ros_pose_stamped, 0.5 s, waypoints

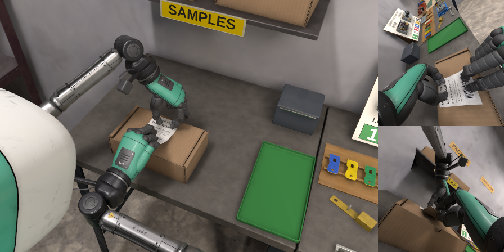R 501 74 945, 87 -4 -49, 49 -2 87, 0, tips 14 40 124, 25 50 125, 5 51 125, -10 43 56, -22 42 51. L 581 65 931, -2 8 -100, -28 96 8, 21, tips 15 -27 124, 23 -62 123, 6 -63 123, -10 -40 66, -22 -39 59. Base. Camera 36 -227 1549, 64 27 -71, 42 -91 3
right_pose: {position: {x: 0.5011, y: 0.0744, z: 0.9453}, orientation: {x: 0.625, y: 0.597, z: 0.347, w: 0.364}}
right_gripper: {position: 0.0000}
right_thumb: {thumb_x: 0.0144, thumb_y: 0.0404, thumb_z: 0.1237}
right_index: {index_x: 0.0246, index_y: 0.0503, index_z: 0.1254}
right_middle: {middle_x: 0.0051, middle_y: 0.0512, middle_z: 0.1246}
right_ring: {ring_x: -0.0099, ring_y: 0.0426, ring_z: 0.0559}
right_little: {little_x: -0.0219, little_y: 0.0419, little_z: 0.0506}
left_pose: {position: {x: 0.5812, y: 0.0646, z: 0.9310}, orientation: {x: 0.142, y: -0.989, z: -0.041, w: 0.004}}
left_gripper: {position: 0.0210}
left_thumb: {thumb_x: 0.0148, thumb_y: -0.0266, thumb_z: 0.1241}
left_index: {index_x: 0.0228, index_y: -0.0621, index_z: 0.1233}
left_middle: {middle_x: 0.0061, middle_y: -0.0632, middle_z: 0.1231}
left_ring: {ring_x: -0.0099, ring_y: -0.0401, ring_z: 0.0658}
left_little: {little_x: -0.0216, little_y: -0.0395, little_z: 0.0592}
base: {forward: 0.0000, left: 0.0000, turn_left: 0.000}

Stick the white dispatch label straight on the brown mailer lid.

right_pose: {position: {x: 0.5018, y: 0.0748, z: 0.9449}, orientation: {x: 0.625, y: 0.597, z: 0.346, w: 0.364}}
right_gripper: {position: 0.0002}
right_thumb: {thumb_x: 0.0171, thumb_y: 0.0572, thumb_z: 0.1167}
right_index: {index_x: 0.0214, index_y: 0.0410, index_z: 0.1214}
right_middle: {middle_x: 0.0054, middle_y: 0.0433, middle_z: 0.1205}
right_ring: {ring_x: -0.0102, ring_y: 0.0420, ring_z: 0.0561}
right_little: {little_x: -0.0214, little_y: 0.0415, little_z: 0.0508}
left_pose: {position: {x: 0.5803, y: 0.0681, z: 0.9189}, orientation: {x: 0.145, y: -0.989, z: 0.024, w: -0.001}}
left_gripper: {position: 0.0287}
left_thumb: {thumb_x: 0.0144, thumb_y: -0.0267, thumb_z: 0.1242}
left_index: {index_x: 0.0249, index_y: -0.0718, index_z: 0.1267}
left_middle: {middle_x: 0.0061, middle_y: -0.0705, middle_z: 0.1273}
left_ring: {ring_x: -0.0099, ring_y: -0.0402, ring_z: 0.0656}
left_little: {little_x: -0.0214, little_y: -0.0395, little_z: 0.0593}
